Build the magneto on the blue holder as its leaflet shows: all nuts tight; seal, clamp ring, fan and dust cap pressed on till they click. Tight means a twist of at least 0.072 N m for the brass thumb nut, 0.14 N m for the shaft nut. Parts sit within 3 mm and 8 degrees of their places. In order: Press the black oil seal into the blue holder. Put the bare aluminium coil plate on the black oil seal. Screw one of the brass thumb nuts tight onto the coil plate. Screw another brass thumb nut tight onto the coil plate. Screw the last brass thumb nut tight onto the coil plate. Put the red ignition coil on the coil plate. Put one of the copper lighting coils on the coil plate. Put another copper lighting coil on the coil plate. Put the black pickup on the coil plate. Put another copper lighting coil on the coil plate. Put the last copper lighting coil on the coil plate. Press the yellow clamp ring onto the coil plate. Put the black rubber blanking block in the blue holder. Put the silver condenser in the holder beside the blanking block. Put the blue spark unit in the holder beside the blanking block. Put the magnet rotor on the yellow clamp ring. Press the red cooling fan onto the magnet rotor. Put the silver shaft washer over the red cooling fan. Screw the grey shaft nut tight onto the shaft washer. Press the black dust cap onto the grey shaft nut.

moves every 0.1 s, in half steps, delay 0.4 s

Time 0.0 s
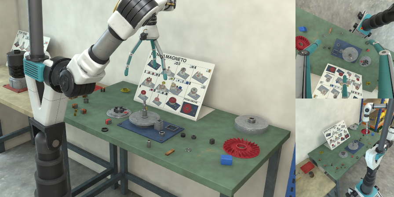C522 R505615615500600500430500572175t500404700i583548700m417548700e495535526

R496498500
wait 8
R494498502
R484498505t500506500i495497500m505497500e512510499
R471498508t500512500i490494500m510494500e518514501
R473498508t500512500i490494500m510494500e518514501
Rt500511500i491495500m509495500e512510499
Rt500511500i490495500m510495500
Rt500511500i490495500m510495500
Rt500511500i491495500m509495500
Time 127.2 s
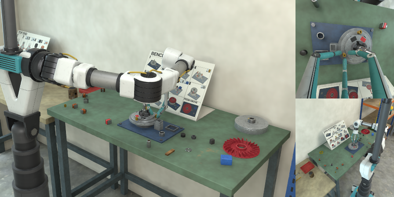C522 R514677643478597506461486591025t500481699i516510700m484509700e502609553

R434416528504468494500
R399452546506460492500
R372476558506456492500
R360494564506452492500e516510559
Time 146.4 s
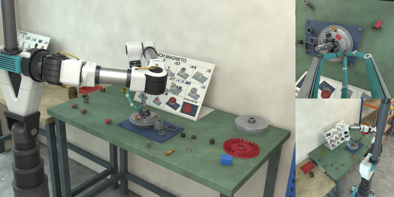C522 R493677660510597480454522586007t500489699i508505699m492505699e508615589

R498496498498490502500t500506498i493496498m505494498
R498494498496474506500t500501500i499500500m500500501
R498492498491436513500t500499500i501500500m499500500
R498492498489398521500t500498500i501500500m499501500
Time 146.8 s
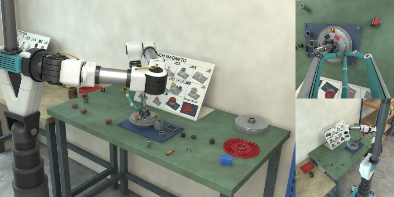C522 R493677660510598480458522588007t500489699i508505699m492505699e509615588

R498494498486370525500t500497500i502500499m498500499
R496496500486360529500t500497500m498501499
R496496500486356529500i502501499
R496496500486356529500
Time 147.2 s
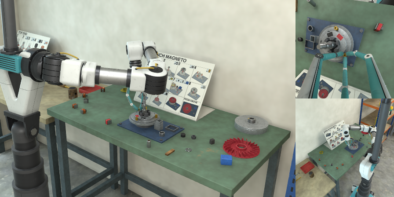C522 R494677660510597480439522576010t500488700i510507700m491506700e509615588

R498496500486356529500m499501500
R496498500484356529500m499500500e502490494
R496498500484356529500
R496498500486356529500
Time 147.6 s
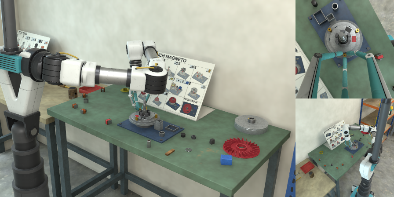C522 R494677660509598480401511505015t500485700i512507699m488507699e509614589

R498498500486356529500
R498496498486356529500
R498496500486356529500
R496496500486356529500
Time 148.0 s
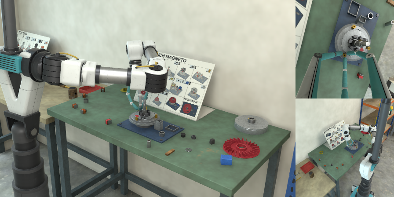C522 R494677659510597479430492429016t500485700i512507699m488507699e509613589

R496498500486358529500e500492494
R496498500484358529500
R498498500484356529500
R498496500484356529500
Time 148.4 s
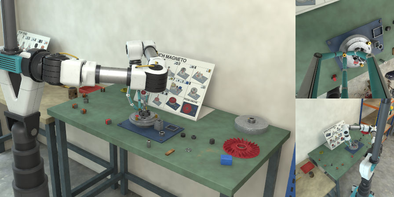C522 R494676660510597480520478404016t500485700i512507699m488507699e509613589

R498496498486356531500
R496496498486356531500
R496498498486356531500
R498498500484356529500e500492496
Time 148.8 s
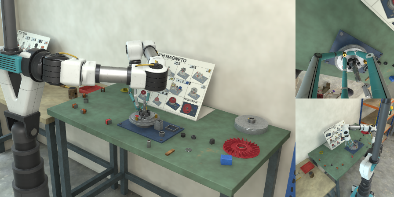C522 R494677660510597480587481455016t500485700i512507699m488507699e509612589

R498498500484356529500
R498498500486356529500
R496502500486356529500
R498504500486364527500
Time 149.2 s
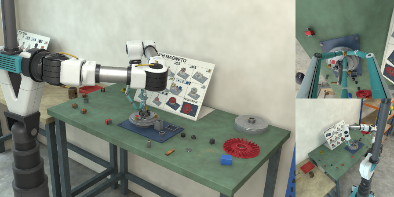C522 R494677659510598480593499537016t500485700i512507699m488507699e509611588

R496504500489404519500
R496502500493448512500
R496500500498482504500
hold
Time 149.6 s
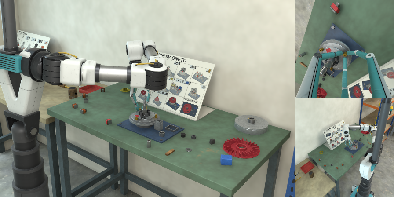C522 R494677659510598480534515593016t500485700i512507699m488507699e509610588

hold
R498496498502510498500t500503500i499499500m502499500
R498496498502526494500t500505500i497498500m504498500
R498496498507564486500t500505500
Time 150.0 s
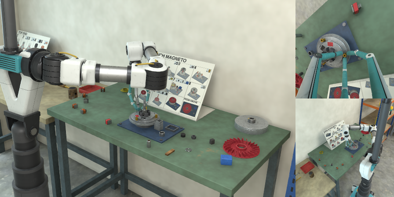C522 R494678660510597480511519598016t500485700i512507699m488507699e509611589

R496498500509602479500t500505500i497498500m504498500e500500498
R496498500514630473500t500501500i499500500m501499500
R496498500514640471500t500505498i493498498m506496498
R498498500516642471500t500509496i488495496m510492495
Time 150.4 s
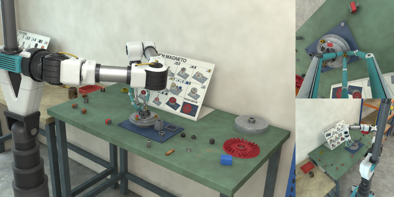C522 R494677659510597480526517595010t500489700i511506699m490506699e509611588

R498496500516644469500t500512495i486493494m513491494
R498496502516644469500e500500496
R498496500514644469500
R498496502514644471500m512493495
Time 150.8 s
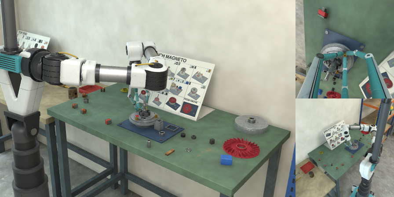C522 R493678659510597480587502549008t500491699i510506699m491505699e509611588

R500496500516644469500
R500496500516644469500
R500496500514644469500
R500496500514644469500
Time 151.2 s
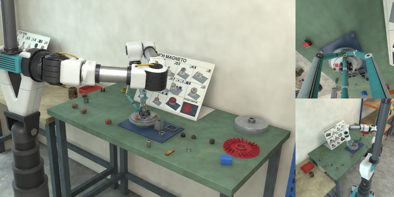C522 R493678659510597480593484467007t500491699i510505699m492505699e509612588

R500496498514644469500e500500496
R500496498514644469500
R500496498514644469500t500509497i486494494
R498496498514644469500
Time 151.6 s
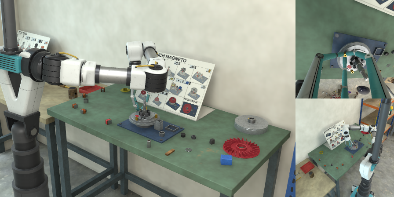C522 R493678660509598480543478413007t500491699i510505699m492505699e509613588

R498496496514644469500
R498496496514644469500
R498496496514644469500e500498494
R498496498514644469500
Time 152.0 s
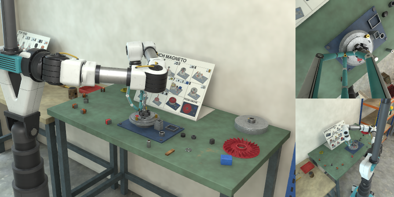C522 R493678660510598480450487414007t500491699i510505699m492505699e509614589

R496494498514644471500
R496496498514644471500
R496496498514644471500
R496496498514644469500m512494495
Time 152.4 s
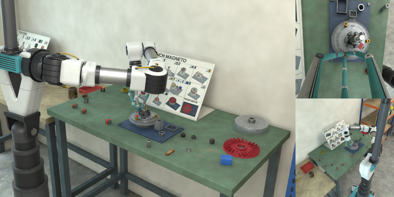C522 R494678660510597480402506481007t500491699i510505699m492504699e509614588

R496496498514636471500
R496496498509598479500
hold
Rt500508497i489495495m510495496
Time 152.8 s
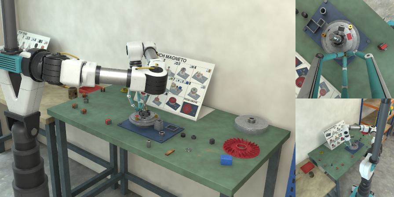C522 R494678660510598480417519552007t500491699i510505699m492504699e509615588

Rt500507498i490495496m509496497
R496496500500502500500t500506498i491496497m508496497
hold
hold
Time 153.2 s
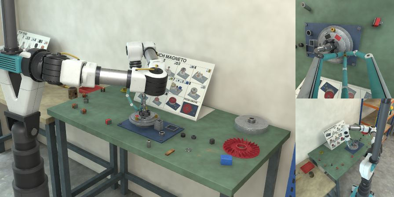C522 R494678659510597480458523588007t500491699i510505699m492505699e508616589

hold
R496494500500490502500t500504499i495498499m505498499
R496494500498474506500t500501500i500500501m500500501
R496492500493436514500t500499500i501500500m499501500
R496490500489398519500t500498499i501501499m499501499e502488494
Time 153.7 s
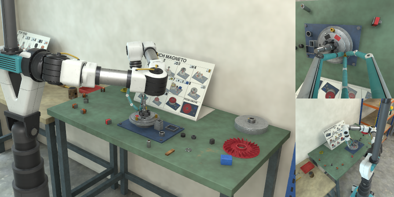C522 R494678659510597480459522588007t500491699i510505699m492505699e508616589

R496492500486372525500t500498499i502501499m499501499
R496494500486360529500t500498500
R496496498486358529500t500497500
R498498498486356529500i500500501m499500500
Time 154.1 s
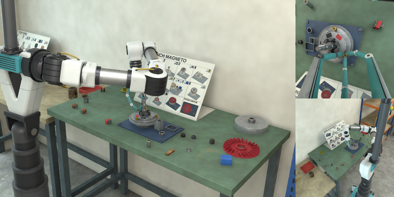C522 R494677659509598480445522581010t500490700i511506700m490506700e508616589

R498498500486356529500t500498500m498501500
R498498500484356529500m498501501
R498498500484356529500e500492498
R498496500486356529500
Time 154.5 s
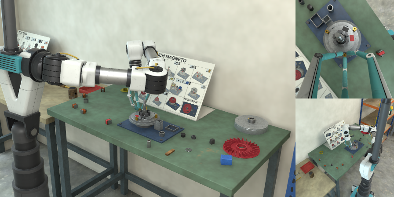C522 R493677659510598480401511506014t500486699i513507699m489507699e509614588

R496496500486356529500
R496498498486356529500
R496498500486356529500
R498498500486356529500
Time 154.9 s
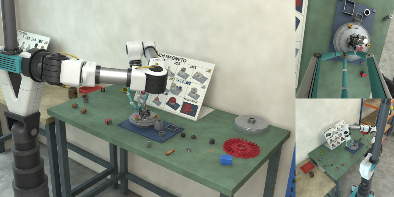C522 R494677659510597479430492429017t500485699i513507700m487508700e509613589

R498496500486356529500e500492494
R498496500484356529500
R496496500484356529500
R496498498484356531500
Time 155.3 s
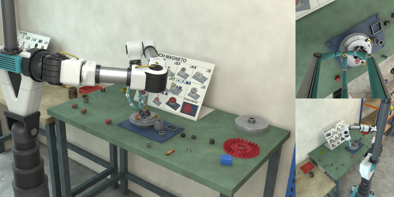C522 R494677659510597480498480402017t500485699i513507700m487508700e509613589

R496498498486356531500
R498498498486356531500
R498498500486356529500e500492494
R498498500486356529500
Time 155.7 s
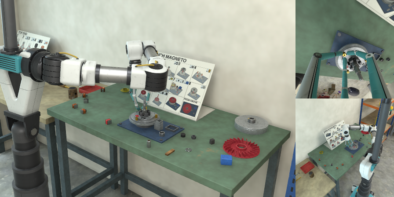C522 R494677660510597480581480445017t500485699i513507700m487508700e509612589

R498496500484356529500
R496498500484356529500
R496502500484356529500
R496504500486364527500
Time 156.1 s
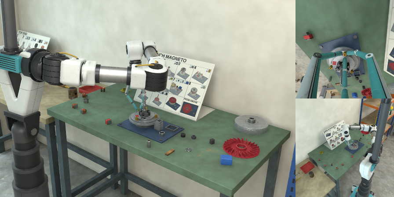C522 R494677659510598480598494516017t500485699i513507700m487508700e509611588

R496504500491404519500
R498500500495448512500
R498500500498482504500
hold
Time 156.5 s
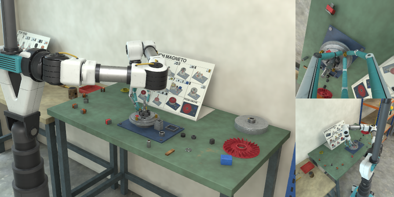C522 R494677659510597480543514589017t500485699i513507700m487508700e509611588

hold
hold
R496496498500510498500t500504501i495497500m505497500
R496496498502526494500
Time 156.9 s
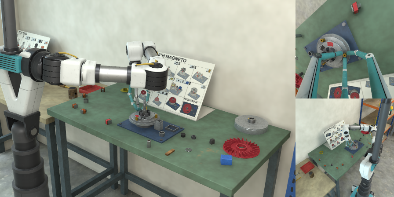C522 R494678660510598480511519598016t500485699i513507700m487508700e509611588

R496496500507564486500t500505500i495497500m505497500e500496494
R498496500511602479500t500506499i500500499m501499499
R498498500514628473500t500502499i497499499m503498499
R498498500514640471500t500506498i491497497m508495497
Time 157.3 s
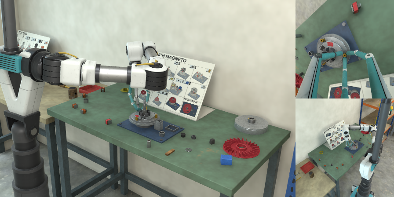C522 R494678659510597480514519597012t500487700i511506700m489506700e509611588

R496498500514644471500t500509496i485493494m512492495
R496498500516644471500t500512495i482492493m514491494
R498498500516644469500e500500494
R498496498514644469500i483495494m514490494
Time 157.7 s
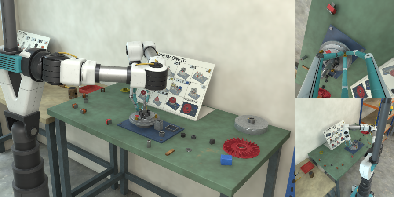C522 R494678659510597480567509574009t500489700i511505700m491506700e509611588

R498496500514644469500t500510497m513489494
R498496500514644469500
R498496498516644469500
R498496498516644469500
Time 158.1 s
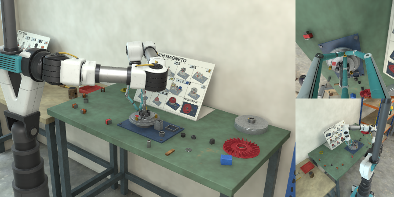C522 R493678659510597480598488488007t500491699i510503699m492506700e509612588

R498496498516644469500i483497494
R498496498514644471500e500498494
R498496498514644471500
R498496498514644471500
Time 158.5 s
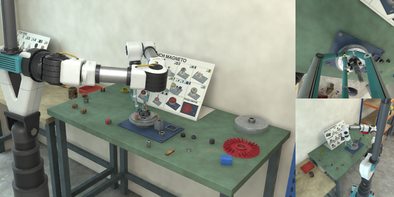C522 R493678660510597480561478424006t500491699i509503700m492506700e509612589

R496498498514644469500i482498494m513488494
R496498498514644469500
R496498498514644469500
R496498498514644471500
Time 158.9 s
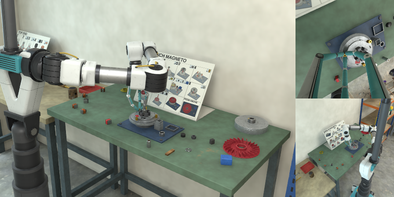C522 R494678660509598480470484406006t500491699i509503700m492506700e509613588

R496498500514644471500
R496498500514644471500
R496498500514644469500e500502498
R496498500514644469500
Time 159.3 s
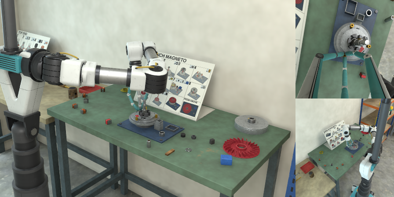C522 R494678659510598480413499451006t500490699i509504700m491505700e509614588

R496496500514644469500i484495493m515492494
R498496500514636471500i486492494m516495494
R498496500509598481500i487491494m517496494
Ri488490494m518497494
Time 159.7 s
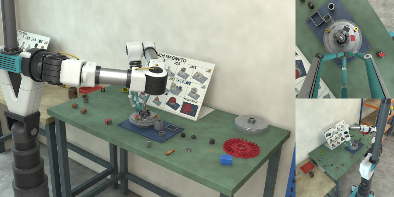C522 R494678659510597480407516534007t500490699i507507700m490502699e508615588

R498496500502518496500t500509497i489491495m515498495
Rt500507498i491492496m513498496
Rm513498496
hold
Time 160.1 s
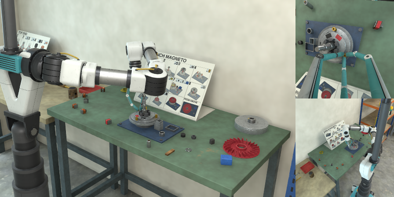C522 R493678659509597480457522587007t500491699i507507699m490503699e508616589

Rm513498496
hold
hold
R496496500
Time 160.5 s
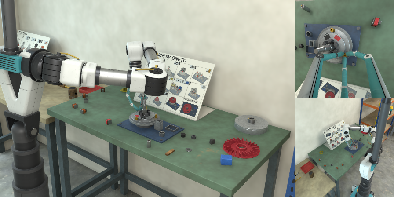C522 R494678659510597480458522588007t500490700i508506700m491504700e508616589

hold
hold
R496494500500490502500t500504499i495496498m507499498
R496494500498476504500t500501500i500500501m501500500
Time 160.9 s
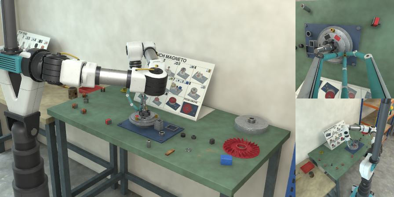C522 R494678659510597480458522588007t500490700i509506700m491504700e508616589

R496492500493438514500t500499500i501501500m499501500
R496490500489398521500t500498500i501501500m499501500e502480496
R496492500486370527500t500498499i502500499m499501499e502472496
R498494498486360527500t500497500i503501500m498501500e503472490
R498496498486358529500t500497500m497502500
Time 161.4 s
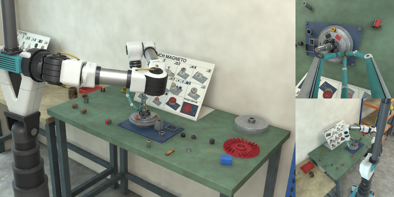C522 R494677659510598480446522581010t500489700i510507701m489505700e508616589

R498498500486358529500i502501500
R496498500484356529500m499501500
R496498500486356529500
R496496498486356529500m501500500
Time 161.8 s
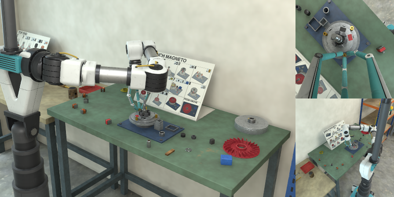C522 R493676659510597480402513516015t500486700i512507700m487506700e509612588

R498496498486356529500
R498496498486356529500e500492492
R498498500484356529500
R496498500484356529500
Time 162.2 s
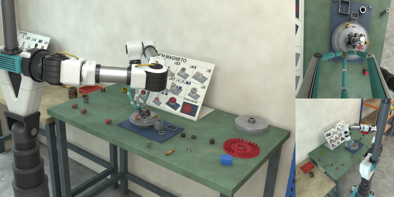C522 R493677659510597480422495437018t500485700i513508700m486507700e509612588

R496498500484356529500
R498498500486356529500
R498496500486358529500
R498498500486358531500e500492492
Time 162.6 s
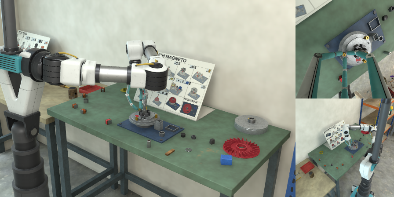C522 R493676659510597480498480402017t500485700i513508700m487507700e509611589

R496498500486356531500
R498498500486356529500
R498496498486356529500
R498496498484356529500
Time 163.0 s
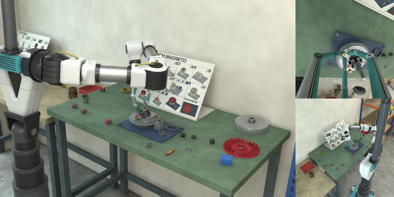C522 R493676659510597480574479436017t500485700i513508700m487507700e509610588

R496496500484356529500
R496498500484356529500
R496498500486356529500e500494494
R498502500486356529500
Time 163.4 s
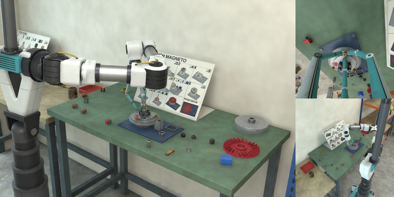C522 R494676659510597480599493516017t500485700i513508700m487507700e509609588

R498504500486364529500
R498504500489404519500
hold
R496498500498482504500
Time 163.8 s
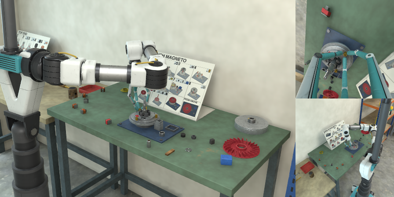C522 R493677659510597480562510578017t500485700i513508700m487507700e509609588

hold
hold
hold
R498498500500510498500t500506500i495497500m505497500
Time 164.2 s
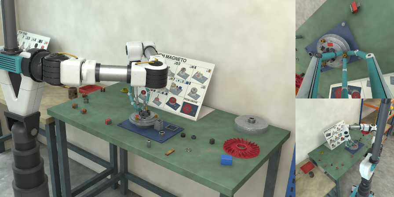C522 R494677659510597480513519597017t500485700i513508700m487507700e509609588

R498498500502526494500
R498500500507562486500t500506500i495497500m505497500
R498498500511598479500t500502499i498498499m503498499
R498498498514624473500t500507497i492496496m508495496e500498492
R496498500514634473500t500512495i486493494m514492494
